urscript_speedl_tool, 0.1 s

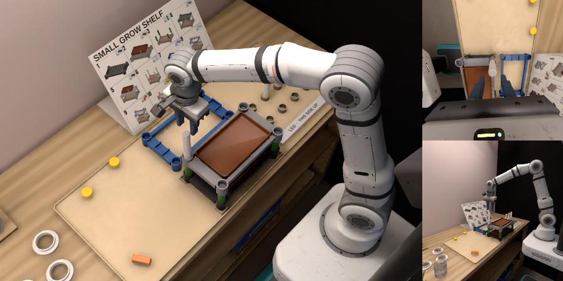R -59 1006 713, 0 100 0, -77 0 64, 36. Base. Camera 1286, 0 83 55, 100 0 0

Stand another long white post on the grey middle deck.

speedl(in_tool([-0.173, 0.005, -0.006, 0.00, 0.00, 0.00]), a=5)
rq_move(164)
set_base([0.000, 0.000, 0.00])
